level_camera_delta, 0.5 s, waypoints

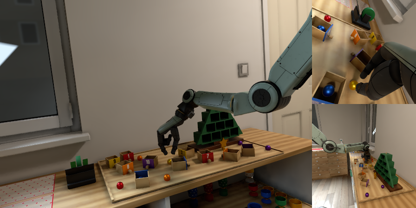R 29 322 965, 0 100 0, -99 0 13, 4, tips 19 40 149, 21 73 151, 8 52 90, -13 48 80. Base. Camera 391, -1 10 99, 100 10 0

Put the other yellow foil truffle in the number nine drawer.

R500534500500500500511t500492500i499507500m501500500r500500500 B500500500
